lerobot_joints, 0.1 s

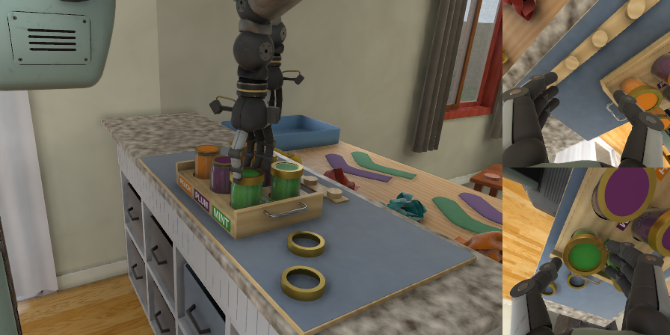R joints 101 29 -113 126 -70 -2 154, 389 -113 134, -1 0 -100, 85 52 -1, 74, tips 0 -48 144, 23 39 146, 0 44 146, -23 38 147. L joints 113 14 -136 80 -53 28 -159, 620 148 164, 0 0 -100, -72 -70 0, 86, tips 0 53 145, 23 -51 146, 0 -51 147, -23 -51 146. Torso joints 839. Camera -21 -736 399, 52 78 -34, 84 -54 4
{"right_j1.pos": 101.4, "right_j2.pos": 28.5, "right_j3.pos": -113.1, "right_j4.pos": 126.3, "right_j5.pos": -70.1, "right_j6.pos": -2.0, "right_j7.pos": 154.0, "right_grip.pos": 59, "right_thumb_x.pos": 0.0, "right_thumb_y.pos": -47.9, "right_thumb_z.pos": 144.5, "right_index_x.pos": 23.0, "right_index_y.pos": 38.8, "right_index_z.pos": 146.1, "right_middle_x.pos": 0.0, "right_middle_y.pos": 44.0, "right_middle_z.pos": 146.4, "right_ring_x.pos": -23.0, "right_ring_y.pos": 37.8, "right_ring_z.pos": 146.5, "left_j1.pos": 112.6, "left_j2.pos": 13.9, "left_j3.pos": -136.3, "left_j4.pos": 80.4, "left_j5.pos": -52.6, "left_j6.pos": 28.0, "left_j7.pos": -159.0, "left_grip.pos": 68, "left_thumb_x.pos": 0.0, "left_thumb_y.pos": 52.7, "left_thumb_z.pos": 144.6, "left_index_x.pos": 23.0, "left_index_y.pos": -51.1, "left_index_z.pos": 146.4, "left_middle_x.pos": 0.0, "left_middle_y.pos": -51.4, "left_middle_z.pos": 146.7, "left_ring_x.pos": -23.0, "left_ring_y.pos": -51.1, "left_ring_z.pos": 146.2, "t1.pos": 839.5}

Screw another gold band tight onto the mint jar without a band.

{"right_j1.pos": 103.3, "right_j2.pos": 27.6, "right_j3.pos": -115.3, "right_j4.pos": 126.5, "right_j5.pos": -68.0, "right_j6.pos": -1.4, "right_j7.pos": 129.7, "right_grip.pos": 66, "right_thumb_x.pos": 0.0, "right_thumb_y.pos": -51.9, "right_thumb_z.pos": 144.5, "right_index_x.pos": 23.0, "right_index_y.pos": 47.8, "right_index_z.pos": 146.1, "right_middle_x.pos": 0.0, "right_middle_y.pos": 47.7, "right_middle_z.pos": 146.4, "right_ring_x.pos": -23.0, "right_ring_y.pos": 47.6, "right_ring_z.pos": 146.4, "left_j1.pos": 112.6, "left_j2.pos": 13.9, "left_j3.pos": -136.3, "left_j4.pos": 80.3, "left_j5.pos": -52.6, "left_j6.pos": 28.0, "left_j7.pos": -159.0, "left_grip.pos": 69, "left_thumb_x.pos": 0.0, "left_thumb_y.pos": 53.5, "left_thumb_z.pos": 144.5, "left_index_x.pos": 23.0, "left_index_y.pos": -50.7, "left_index_z.pos": 146.4, "left_middle_x.pos": 0.0, "left_middle_y.pos": -51.0, "left_middle_z.pos": 146.7, "left_ring_x.pos": -23.0, "left_ring_y.pos": -51.4, "left_ring_z.pos": 146.4, "t1.pos": 839.4}
